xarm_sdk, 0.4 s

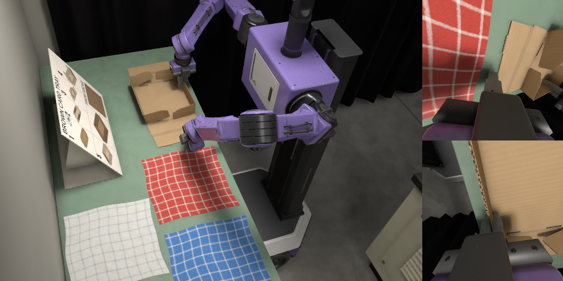R 317 -317 23, 0 0 -100, 100 3 0, 6. L 384 -13 17, 1 -50 -87, 3 -87 50, 0. Base. Camera 706 937 1185, -26 -60 -75, -94 33 7
right.set_servo_cartesian([316.7, -316.8, 22.7, 179.9, 0.2, 91.9])
right.set_gripper_position(57)
left.set_servo_cartesian([383.9, -13.2, 17.1, 150.2, 0.2, 2.1])
left.set_gripper_position(0)
base.move(0.0, 0.0, 0.0)

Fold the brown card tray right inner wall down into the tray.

right.set_servo_cartesian([317.1, -316.6, 33.5, 180.0, 0.3, 91.9])
right.set_gripper_position(2)
left.set_servo_cartesian([383.5, -13.1, 17.2, 150.2, 0.3, 2.1])
